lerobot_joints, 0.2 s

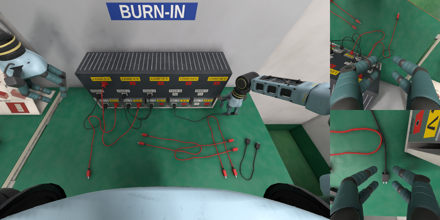R joints 86 51 -116 76 95 -60 22, 515 -349 52, 0 0 -100, 100 4 0, 30, tips 19 -23 131, 19 23 131, -19 23 131, -19 -23 131. L joints 107 81 -87 116 102 -107 -28, 389 350 347, 0 0 -100, -42 91 0, 29, tips 19 23 131, 19 -23 131, -19 -22 131, -19 23 131. Torso joints 762. Base. Head 0 57. Camera 125 0 649, 55 0 -84, 0 -100 0
{"right_j1.pos": 85.5, "right_j2.pos": 51.2, "right_j3.pos": -116.4, "right_j4.pos": 76.3, "right_j5.pos": 94.6, "right_j6.pos": -60.4, "right_j7.pos": 22.3, "right_grip.pos": 26, "right_thumb_x.pos": 18.5, "right_thumb_y.pos": -23.0, "right_thumb_z.pos": 130.9, "right_index_x.pos": 18.6, "right_index_y.pos": 22.8, "right_index_z.pos": 130.8, "right_middle_x.pos": -18.6, "right_middle_y.pos": 22.7, "right_middle_z.pos": 131.1, "right_ring_x.pos": -18.6, "right_ring_y.pos": -22.7, "right_ring_z.pos": 131.0, "left_j1.pos": 107.4, "left_j2.pos": 80.6, "left_j3.pos": -86.6, "left_j4.pos": 115.8, "left_j5.pos": 102.0, "left_j6.pos": -107.1, "left_j7.pos": -28.0, "left_grip.pos": 26, "left_thumb_x.pos": 18.7, "left_thumb_y.pos": 22.6, "left_thumb_z.pos": 131.1, "left_index_x.pos": 18.6, "left_index_y.pos": -22.6, "left_index_z.pos": 130.9, "left_middle_x.pos": -18.6, "left_middle_y.pos": -22.3, "left_middle_z.pos": 131.1, "left_ring_x.pos": -18.6, "left_ring_y.pos": 22.6, "left_ring_z.pos": 131.3, "t1.pos": 762.0, "forward.pos": 0.0, "left.pos": 0.0, "turn_left.pos": 0.0, "pan.pos": 0.0, "tilt.pos": 56.6}

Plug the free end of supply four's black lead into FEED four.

{"right_j1.pos": 85.3, "right_j2.pos": 50.9, "right_j3.pos": -116.4, "right_j4.pos": 76.0, "right_j5.pos": 94.4, "right_j6.pos": -60.0, "right_j7.pos": 22.7, "right_grip.pos": 26, "right_thumb_x.pos": 18.5, "right_thumb_y.pos": -23.2, "right_thumb_z.pos": 130.8, "right_index_x.pos": 18.6, "right_index_y.pos": 23.1, "right_index_z.pos": 130.8, "right_middle_x.pos": -18.6, "right_middle_y.pos": 23.1, "right_middle_z.pos": 130.9, "right_ring_x.pos": -18.6, "right_ring_y.pos": -23.0, "right_ring_z.pos": 130.8, "left_j1.pos": 107.4, "left_j2.pos": 80.6, "left_j3.pos": -86.6, "left_j4.pos": 115.7, "left_j5.pos": 102.0, "left_j6.pos": -107.1, "left_j7.pos": -28.1, "left_grip.pos": 26, "left_thumb_x.pos": 18.7, "left_thumb_y.pos": 22.6, "left_thumb_z.pos": 131.1, "left_index_x.pos": 18.6, "left_index_y.pos": -23.0, "left_index_z.pos": 130.7, "left_middle_x.pos": -18.6, "left_middle_y.pos": -22.4, "left_middle_z.pos": 131.1, "left_ring_x.pos": -18.6, "left_ring_y.pos": 22.7, "left_ring_z.pos": 131.2, "t1.pos": 762.0, "forward.pos": 0.1, "left.pos": 0.0, "turn_left.pos": 0.0, "pan.pos": -0.1, "tilt.pos": 56.6}
